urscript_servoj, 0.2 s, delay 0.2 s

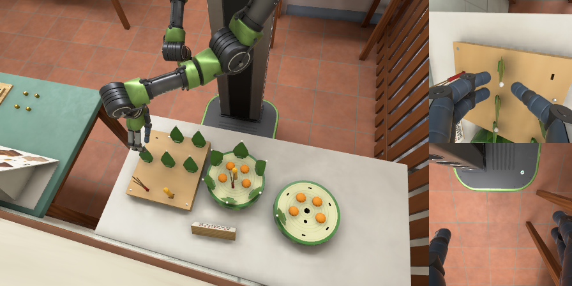R joints -6 -49 110 0 -102 1, 33 -226 742, -1 0 -100, 100 10 -1, 126, tips 0 -75 146, 12 74 147, -12 74 147. L joints -49 33 64 14 -109 52, 483 -217 918, 38 0 -93, -93 1 -38, 26, tips 0 22 146, 12 -21 147, -12 -21 146. Torso joints 697. Base. Camera 774 187 1713, -39 -19 -90, -25 96 -9
servoj([-0.1119, -0.8481, 1.9168, 0.0085, -1.7763, 0.0126]) # right
rq_move(0) # right
set_thumb([0.000, -0.075, 0.146]) # right
set_index([0.012, 0.074, 0.147]) # right
set_middle([-0.012, 0.074, 0.147]) # right
servoj([-0.8509, 0.5774, 1.1241, 0.2427, -1.9015, 0.9024]) # left
rq_move(203) # left
set_thumb([0.000, 0.022, 0.146]) # left
set_index([0.012, -0.021, 0.147]) # left
set_middle([-0.012, -0.021, 0.146]) # left
set_torso([0.697])
set_base([0.000, 0.000, 0.0000])

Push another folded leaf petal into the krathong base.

servoj([-0.1094, -0.8479, 1.9167, 0.0070, -1.7765, 0.0102]) # right
servoj([-0.8400, 0.5915, 1.0014, 0.2183, -1.7834, 0.8474]) # left
rq_move(225) # left
set_thumb([0.000, 0.016, 0.146]) # left
set_index([0.012, -0.016, 0.147]) # left
set_middle([-0.012, -0.016, 0.146]) # left
set_base([0.000, 0.000, 0.0001])
